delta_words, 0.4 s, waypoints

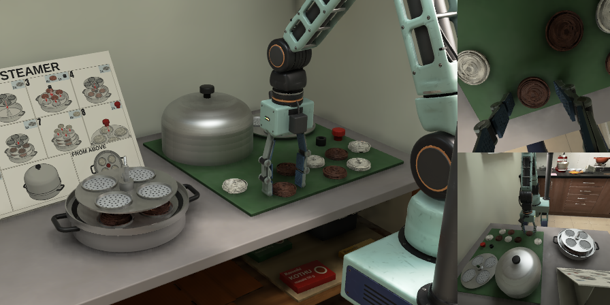R 119 602 1242, 0 100 0, 87 0 50, 72. Base. Camera 636, 0 40 92, 100 0 0

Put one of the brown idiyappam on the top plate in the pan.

R right 0 tipaway 1 close 21 B500500500
